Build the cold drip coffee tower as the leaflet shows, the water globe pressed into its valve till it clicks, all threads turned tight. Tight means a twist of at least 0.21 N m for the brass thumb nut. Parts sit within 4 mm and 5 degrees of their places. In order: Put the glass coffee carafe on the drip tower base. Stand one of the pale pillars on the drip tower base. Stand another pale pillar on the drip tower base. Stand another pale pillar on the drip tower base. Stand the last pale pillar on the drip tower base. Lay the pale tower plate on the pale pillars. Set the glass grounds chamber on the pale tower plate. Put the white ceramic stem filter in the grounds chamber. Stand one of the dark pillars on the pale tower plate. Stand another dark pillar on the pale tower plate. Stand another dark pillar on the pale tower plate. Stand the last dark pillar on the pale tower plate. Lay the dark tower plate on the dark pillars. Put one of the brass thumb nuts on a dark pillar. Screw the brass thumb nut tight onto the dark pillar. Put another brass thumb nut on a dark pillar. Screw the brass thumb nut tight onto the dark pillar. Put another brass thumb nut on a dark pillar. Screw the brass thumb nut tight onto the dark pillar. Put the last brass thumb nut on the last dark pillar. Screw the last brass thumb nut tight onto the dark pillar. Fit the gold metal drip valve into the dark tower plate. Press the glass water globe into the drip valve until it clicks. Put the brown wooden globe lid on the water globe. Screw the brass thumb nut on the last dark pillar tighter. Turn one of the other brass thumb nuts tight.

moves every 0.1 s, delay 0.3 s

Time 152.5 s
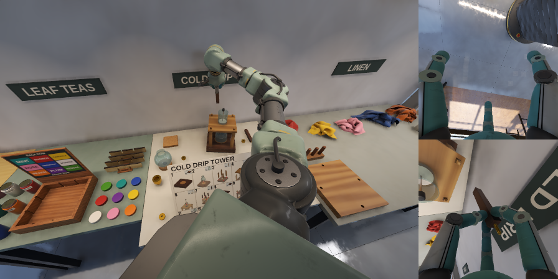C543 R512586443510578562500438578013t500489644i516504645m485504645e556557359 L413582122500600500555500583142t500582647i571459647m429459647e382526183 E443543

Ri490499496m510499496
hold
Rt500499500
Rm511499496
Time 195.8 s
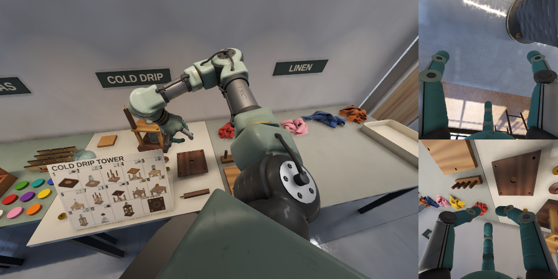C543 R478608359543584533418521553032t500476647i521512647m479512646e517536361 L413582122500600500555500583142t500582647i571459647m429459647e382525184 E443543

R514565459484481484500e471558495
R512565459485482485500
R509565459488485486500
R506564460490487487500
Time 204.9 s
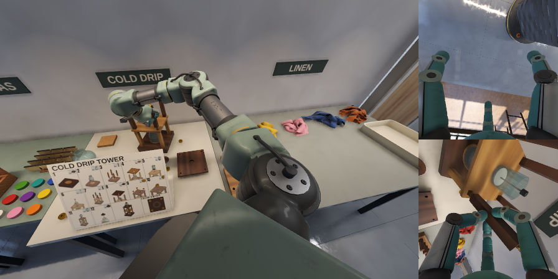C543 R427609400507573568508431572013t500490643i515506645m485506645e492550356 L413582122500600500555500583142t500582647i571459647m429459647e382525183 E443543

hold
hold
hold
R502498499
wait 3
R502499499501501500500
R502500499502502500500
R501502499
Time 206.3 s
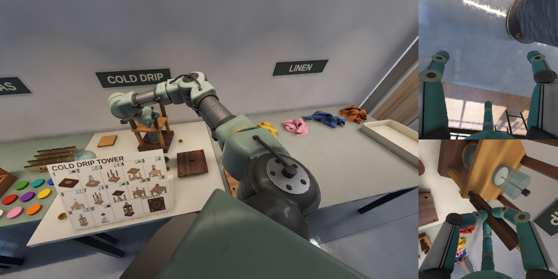C543 R427610400508571569509430571013t500490643i515506645m485506645e492551356 L413582122500600500555500583142t500582647i571459647m429459647e382525183 E443543

R502507500t500505497i487494493m513495493
R501506500
R501505499
Rt500502499i485496493
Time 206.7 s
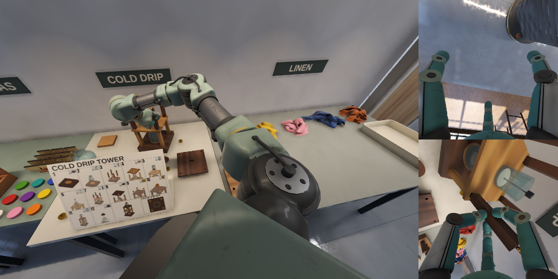C543 R427612400508571570509430571014t500489644i515507645m485507645e491552355 L413582122500600500555500583142t500582647i571459647m429459647e382525183 E443543

hold
hold
Rt500501500i492498497m507498498
Rt500500499i500499500m501500500
Rt500498500i501501500m499501500
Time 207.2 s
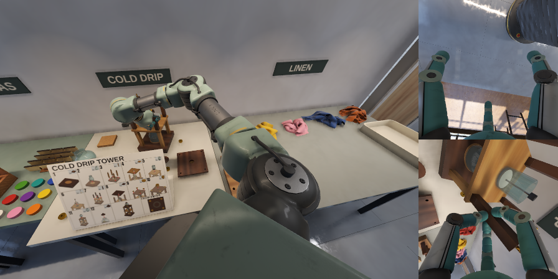C543 R427614400508571570509430571012t500491643i516506645m485505645e491553356 L413582122500600500555500583142t500582647i571459647m429459647e382525183 E443543

Rt500497500i502501499m498501499
Rt500495501i503502500m497502500
Ri503502500m497502500
Rt500496500
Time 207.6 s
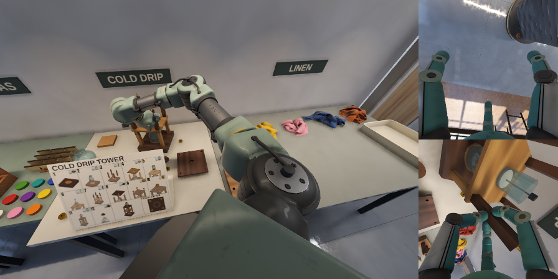C543 R427614400508571570509430571015t500490642i517506646m483506645e491553355 L413582122500600500555500583142t500582647i571459647m429459647e382525183 E443543

Rt500494502i501502501m499502501
R501497499t500493503i500503501m499503501
R501494497t500493503i500503501m499503501
R501489493t500495502
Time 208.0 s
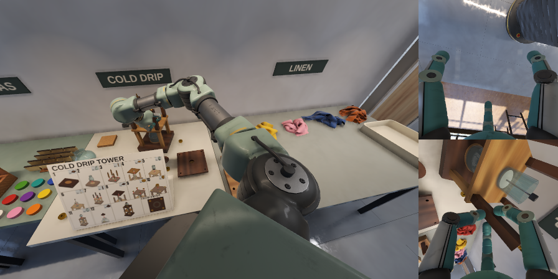C543 R427614400508571570509430571023t500485643i520508646m480508645e491553355 L413582122500600500555500583142t500582647i571459647m429459647e382525183 E443543

R500483489m499502501
R500477485
R499471481t500499500i501501500
R502460481497501501500t500491500i508505500m493504500
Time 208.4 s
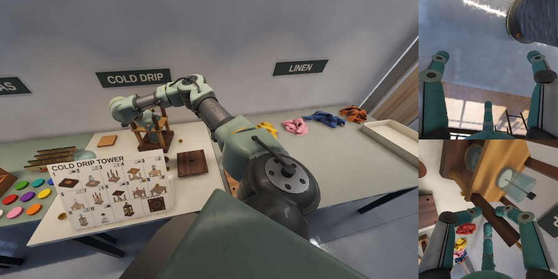C543 R427612399508571570509430571030t500477646i520511647m480511646e491553355 L413582122500600500555500583142t500582647i571459647m429459647e382525183 E443543

R508446486491504501500t500483500i515509500m486508500
R521439492485507502500t500476500i521512500m480512500
R537442494479511503500t500474500i523514500m476514500
R552460494477513504500t500480500i518511500m481511500
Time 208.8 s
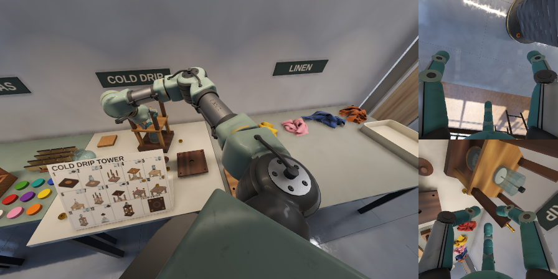C543 R427603393508572569509431572039t500472647i524513647m477513647e492547355 L413582122500600500555500583142t500582647i571459647m429459647e383525183 E443543

R563484494477514504500
R566510492476512505500
R563530489474509507500t500499500
R557544486472506509500
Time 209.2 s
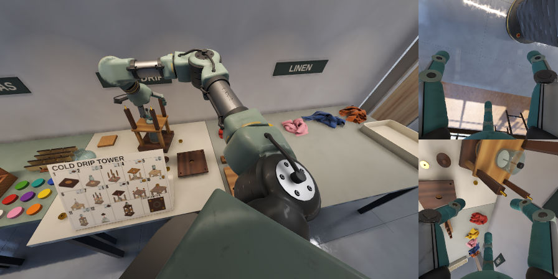C543 R439586391512586550521448583095t500444647i547528647m452528647e500536357 L413582122500600500555500583142t500582647i571459647m429459647e383525184 E443543

R551553485472505511500
R546558486476505512500
R542561489480506511500
R539563493486507508500
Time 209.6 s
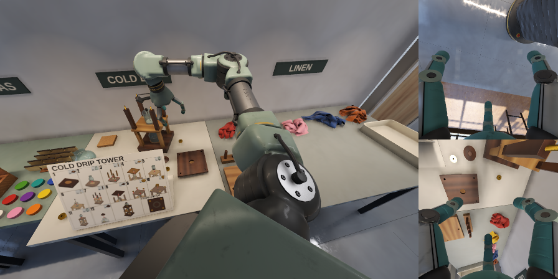C543 R458597386509597522532476592101t500442647i550529647m449529647e520539361 L413582122500600500555500583142t500582647i571459647m429459647e382525183 E443543

R537565498491508505500
R534566501495509502500
R531568503497509501500
R527570504498509500500
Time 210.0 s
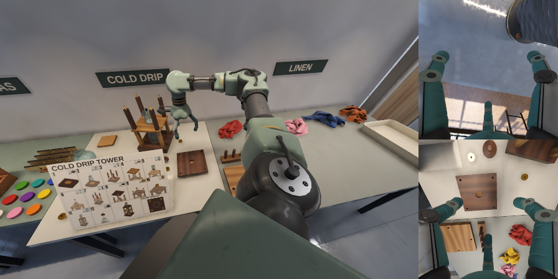C543 R471617383498600500540500592101t500442647i550529647m449529647e538551363 L413582122500600500555500583142t500582647i571459647m429459647e382525183 E443543

R523571505499509499500
R518567505500508499500
R513559504500507499500
R508543503
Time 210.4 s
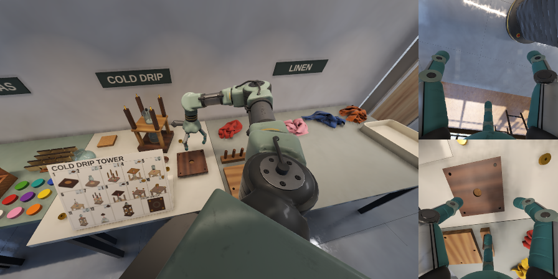C543 R480640384497600496549505587101t500442647i550529647m449529647e545559362 L413582122500600500555500583142t500582647i571459647m429459647e382525184 E443543

R504524501501503500500
R502510500
hold
hold
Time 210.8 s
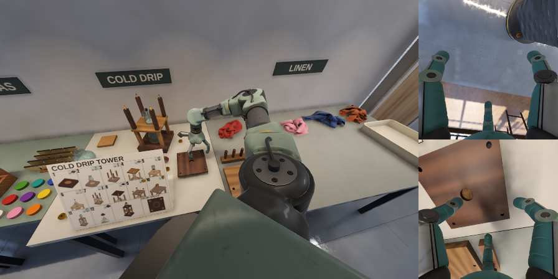C543 R485658385498600496555504583101t500442647i550529647m449529647e543566361 L413582122500600500555500583142t500582647i571459647m429459647e382525183 E443543

R501498499500500500500
R500500499
R500507499
R499516499
R500519499
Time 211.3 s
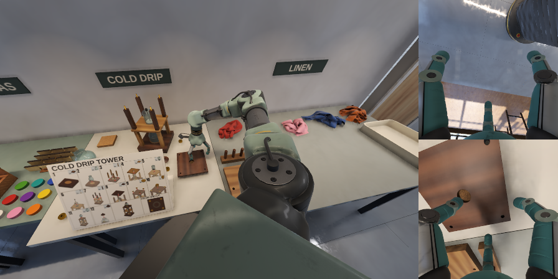C543 R485660386498600497556504583101t500442647i550529647m449529647e543568361 L413582122500600500555500583142t500582647i571459647m429459647e382525184 E443543

R500517499
R500512499500500500500
R501508499
R501504499
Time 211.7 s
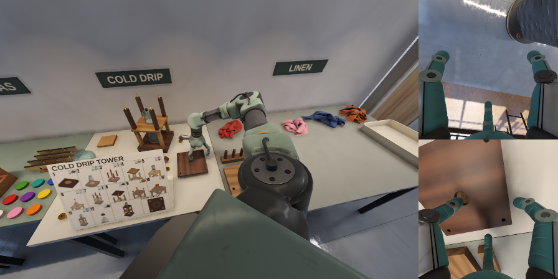C543 R485664385498600497556504583101t500442647i550529647m449529647e541570361 L413582122500600500555500583142t500582647i571459647m429459647e382525184 E443543

hold
R500500499
Rt500505500i497498500m503498500
Rt500506500i496498500m504498500
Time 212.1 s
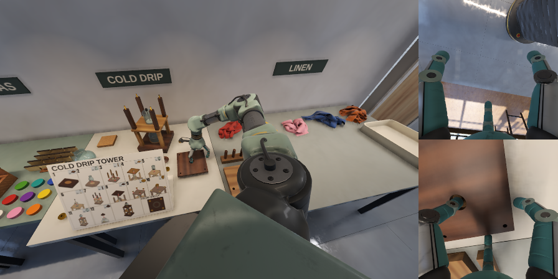C543 R485668385498600497556504583101t500442647i550529647m449529647e540571361 L413582122500600500555500583142t500582647i571459647m429459647e382525183 E443543

Ri496498500
Ri496498500m504498500
Ri496497500m504498500
Rm504498500
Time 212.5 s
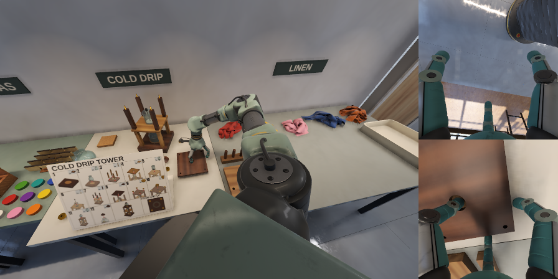C543 R484668385498600497556504583096t500445647i548528647m451528647e540572361 L413582122500600500555500583142t500582647i571459647m429459647e382525184 E443543

Rt500503500i501500500m504498500
Rt500504500i501500500m499500500
Rt500505500m499500500
Rt500505500
Rt500507499i490495499m510494499
Rt500514498i480488497m520488497
Rt500521496i472484493m528484493
Ri473484494
Ri474485494
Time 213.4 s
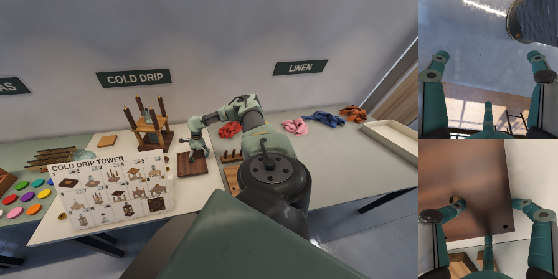C543 R484668385498600496556504583087t500450647i545526647m456526647e540572361 L413582122500600500555500583142t500582647i571459647m429459647e382525184 E443543

hold
Rm525485494
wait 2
R501495499
R501490499
R501483499e503490501
R501474500e506486501
R504456504e512480501
R509437508i475484494e519475500
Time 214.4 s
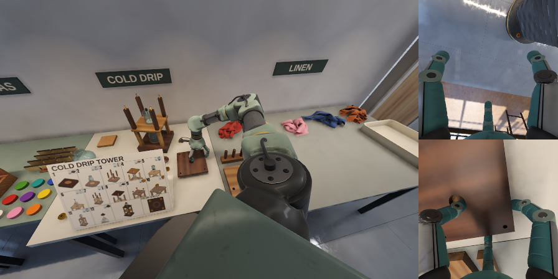C543 R485667385498600497556504583084t500450646i544526646m457525646e540571361 L413582122500600500555500583142t500582647i571459647m429459647e382525183 E443543

R513425512
R516420514
R517419515
R518419517
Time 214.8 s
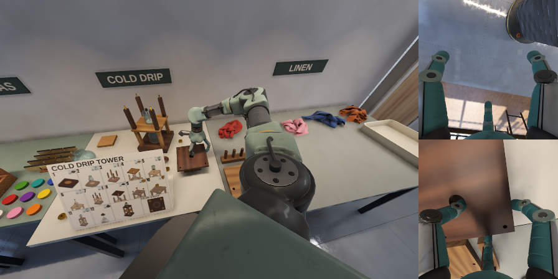C543 R486653387498600497556503583084t500450646i544525646m457525646e544565361 L413582122500600500555500583142t500582647i571459647m429459647e382525183 E443543

R519420518499501500500
R520421520499503500500
R521422521499506500500
R523422522500509500500
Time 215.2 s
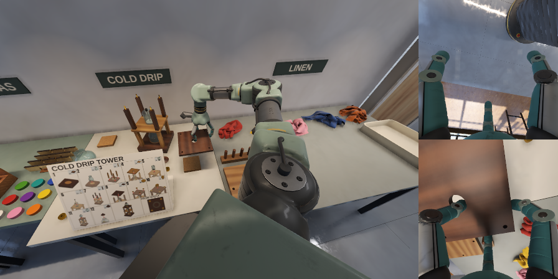C543 R491628393498600497556504583084t500450646i544525646m457525646e553557360 L413582122500600500555500583142t500582647i571459647m429459647e382525183 E443543

R526424525500512500500
R527427526500515500500
R526437526499516500500
R523450523499516500500
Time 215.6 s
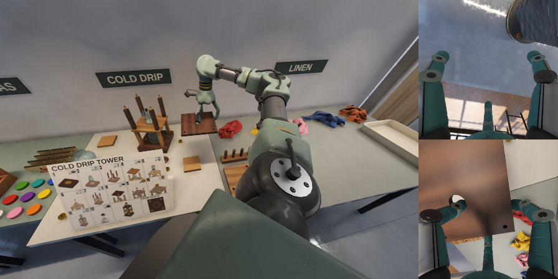C543 R498603400498600497562504578084t500450646i544525646m457525646e556552359 L413582122500600500555500583142t500582647i571459647m429459647e382525183 E443543

R516468516500511500500
R509483507
Ri475483494
R501496499500501500500
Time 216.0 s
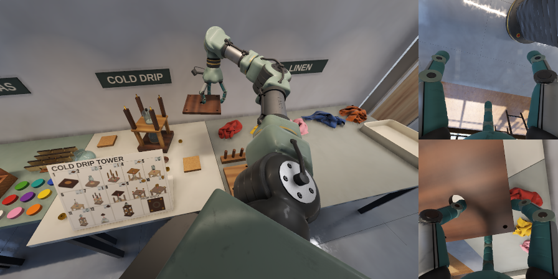C543 R506584409496600496575505566084t500450646i544525646m457525646e553545359 L413582122500600500555500583142t500582647i571459647m429459647e382525183 E443543

hold
hold
hold
B503500502
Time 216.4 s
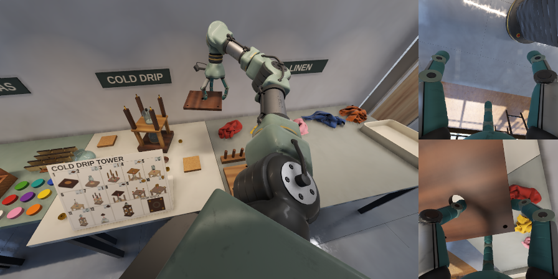C543 R508581410497600497577504564084t500450646i544525646m457525646e552544359 L413582122500600500555500583142t500582647i571459647m429459647e382525183 E443543

B510501508
B521502517
B531503525
B540503532
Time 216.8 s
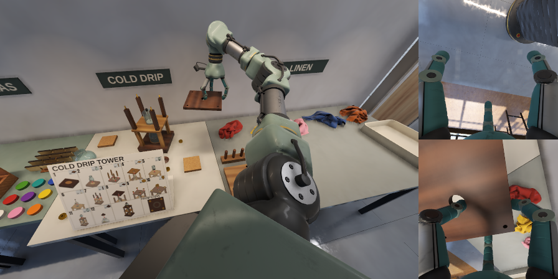C543 R507581410497600497577505564084t500450646i544525646m457525646e552544359 L412582122500600500555500583142t500582647i571459647m429459647e381526184 E443543

B546504537
Rm524484494 B550505540
B550506540
B547505539
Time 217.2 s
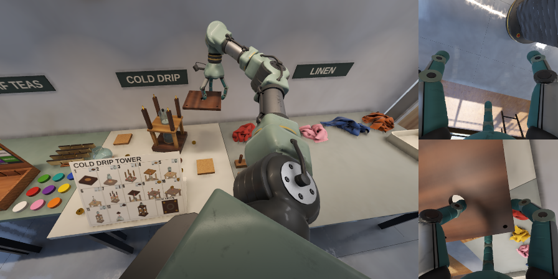C543 R506581410497600497577505564084t500450646i544525646m457525646e554543358 L412582122500600500555500583142t500582647i571459647m429459647e382526185 E443543

B542504535
B535503529
R504497497 B527503522
B516502513
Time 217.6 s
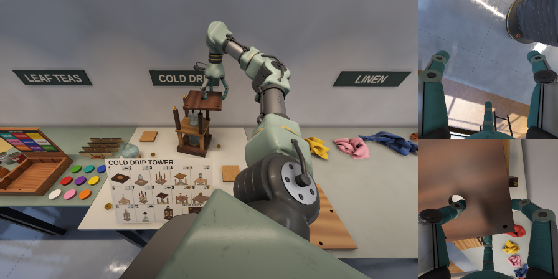C543 R508581410497600497577504564084t500450646i544525646m457525646e557543357 L413582121501600500555500583142t500582647i571459647m429459647e384525183 E443543

hold
hold
hold
hold
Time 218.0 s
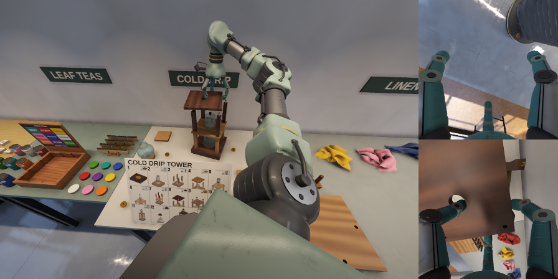C543 R509581409497600497577504564084t500450646i544525646m457525646e555544358 L414582121501600500555500583142t500582647i571459647m429459647e384525182 E443543

hold
hold
hold
hold
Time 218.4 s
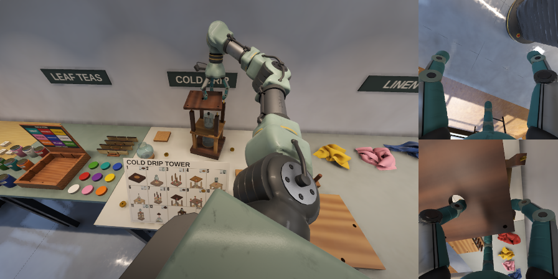C543 R507581410496600497577505564084t500450646i544525646m457525646e551544360 L412582122500600500555500584142t500582647i571459647m429459647e381525183 E443543

hold
hold
hold
hold
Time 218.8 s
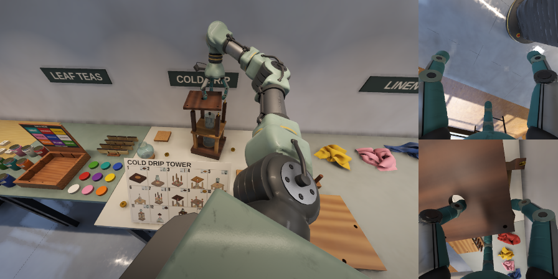C543 R508581410497600497577504564084t500450646i544525646m457525646e552544359 L413582122500600500555500583142t500582647i571459647m429459647e382525183 E443543

hold
R499495508499502502500
R502495517498505503500
R512500522499511501500i476483494m524483494
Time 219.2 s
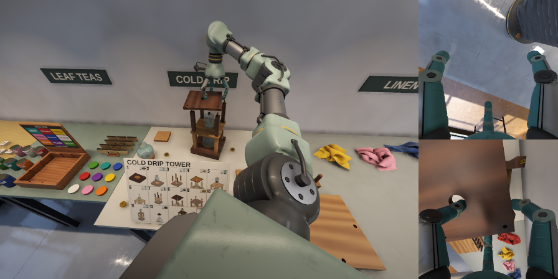C543 R507581410497600497577504564084t500450646i544525646m457525646e552544359 L413582122500600500555500583142t500582647i571459647m429459647e382525183 E443543

R521508520501516499500
R524516512501518498500
R520518504501515499500
R513514498501510500500
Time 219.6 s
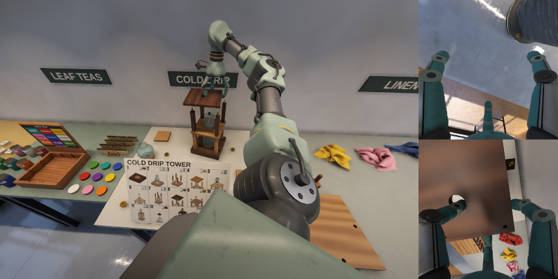C543 R509581416495600496581506558084t500450646i544525646m457525646e548542360 L413582122500600500555500583142t500582647i571459647m429459647e382525183 E443543

hold
hold
hold
R500497498
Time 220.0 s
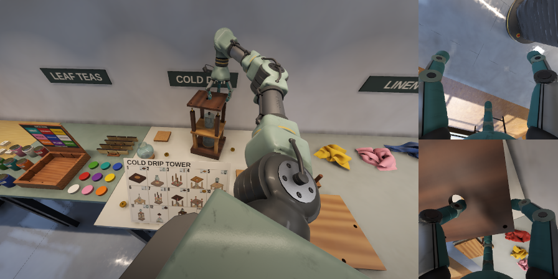C543 R515587418496600498589505545084t500450646i544525646m457524646e551545359 L413582122500600500555500583142t500582647i571459647m429459647e382525183 E443543

hold
hold
hold
R500496497
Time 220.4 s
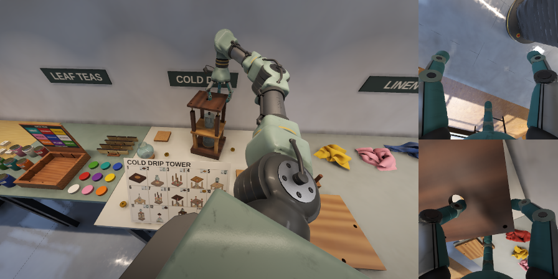C543 R515588418496600498590504544084t500450646i544525646m457524646e552546359 L413582122500600500555500583142t500582647i571459647m429459647e382526183 E443543

hold
hold
hold
hold
R502502498
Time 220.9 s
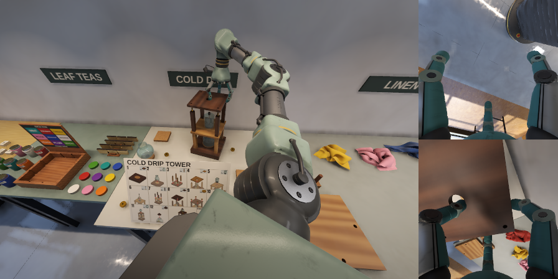C543 R515587417496600498590504544084t500450646i544525646m457524646e552546359 L413582122500600500555500583142t500582647i571459647m429459647e382525183 E443543

R502506499499500500500
R502507499
R501504499
hold
R501499498500500501500
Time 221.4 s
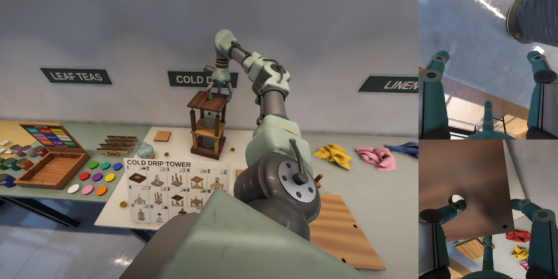C543 R515588417496600498590504544084t500450646i544525646m457524646e552546359 L413582122500600500555500583142t500582647i571459647m429459647e382525183 E443543

hold
hold
R500497498
hold
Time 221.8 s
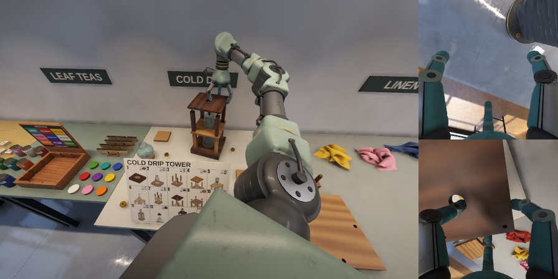C543 R515590418496600497590505544084t500450646i544525646m457524646e552546359 L413582122500600500555500583142t500582647i571459647m429459647e382525183 E443543

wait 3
R499497498
Rm523483494
hold
hold
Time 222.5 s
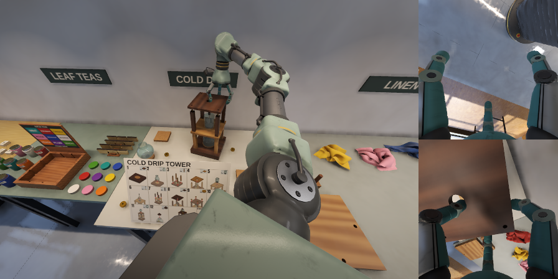C543 R515590418496600497590505544084t500450646i544525646m457524646e552547359 L413582122500600500555500583142t500582647i571459647m429459647e382525183 E443543

R501498498
R502499498
R502501498
R501503498
R501505498
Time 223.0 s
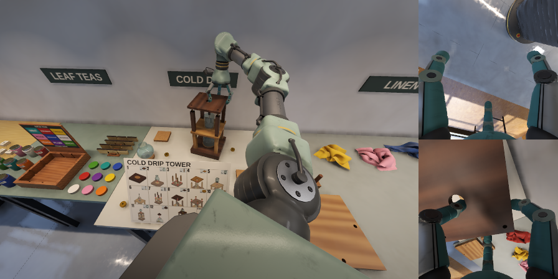C543 R515590418496600497590505544084t500450646i544525646m457524646e552547359 L413582122500600500555500583142t500582647i571459647m429459647e382525183 E443543

R501507498500501500500
R501508498
R500509498
R500507498500500501500
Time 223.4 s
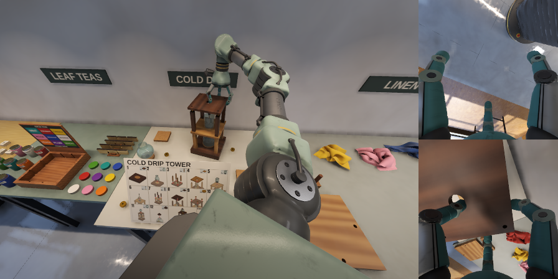C543 R515592418496600497590505544084t500450646i544525646m457524646e553547359 L413582122500600500555500583142t500582647i571459647m429459647e382525183 E443543

R500504498
R501501498
hold
hold
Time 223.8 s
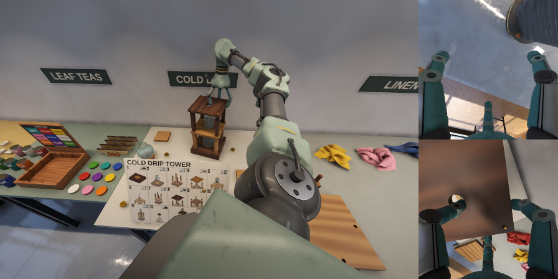C543 R515595418496600497590505543084t500450646i544525646m457524646e553548359 L413582122500600500555500583142t500582647i571459647m429459647e382525183 E443543

R500498498i476482495m523485495
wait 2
R500499498500500500500t500511499i488491499m512492499
Rt500501500i499500500m500499500
Rt500499500i501501500m499501500
Rt500497500i502501500m498501500
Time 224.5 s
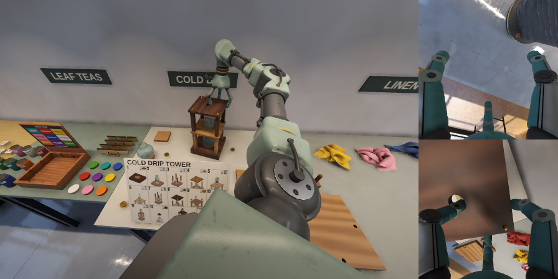C543 R515596418496600497590505543085t500449646i545524646m456524647e554549359 L413582122500600500555500583142t500582647i571459647m429459647e382526183 E443543

Rt500497500i503501500m497501500
Rt500493500i506503500m494504500
Rt500495500i505503500
Ri503503500
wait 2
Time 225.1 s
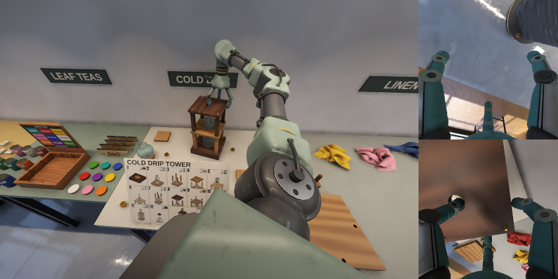C543 R515596418496600497590505543097t500443647i549527647m452527647e554549359 L413582122500600500555500583142t500582647i571459647m429459647e382526183 E443543

R500495499
R500491499
R500484499
R501477498
R500471496t500511500i493496500m507496500
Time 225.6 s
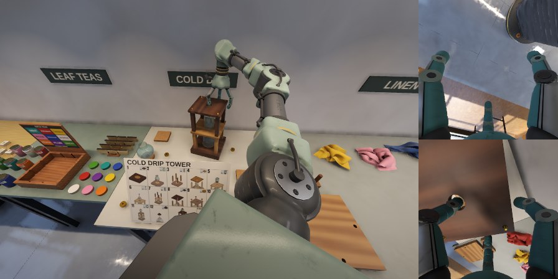C543 R515596418496600497590505543101t500442646i551529647m449529647e554549359 L413582122500600500555500583142t500582647i571459647m429459647e382525183 E443543

R499468493t500514500i489494500m511494500
R498472492
Rt500506500i490494500m511494500
Rt500511500i490494500m510494500
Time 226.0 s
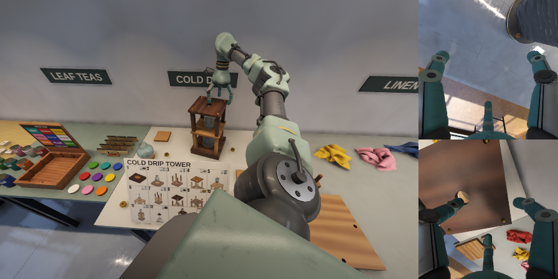C543 R515589417495600497590505543093t500447647i548528647m452528647e553547359 L413582122500600500555500583142t500582647i571459647m429459647e382525183 E443543

Rt500511500i490494500m510494500
Rt500512500i490494500m510494500
Rt500502500i497498500m503498500
Rt500508498i489494497m511494497
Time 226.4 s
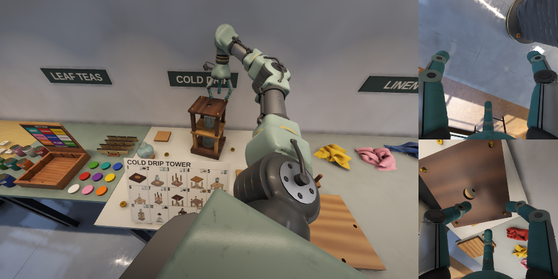C543 R515584416496600497590505543066t500460647i536521647m465520647e552545359 L413582122500600500555500583142t500582647i571459647m429459647e382526184 E443543

Rt500504500i496498500m504498500
Rt500508498i491495497m509495497
Rt500500501i500500501m500500501
Rt500506499i492496498m508496498 B502500505
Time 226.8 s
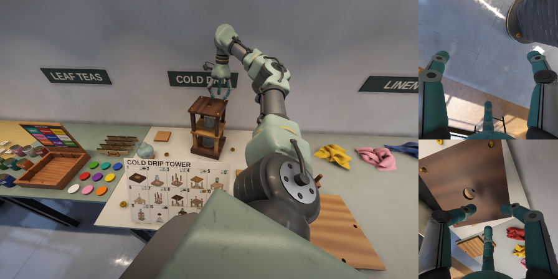C543 R515584416496600497590505543045t500469646i526515646m474515646e552544359 L413582122500600500555500583142t500582647i571459647m429459647e382525183 E443543

Rt500498501i503501502m497502502 B506500518
B513500536
B518501552
B521501559
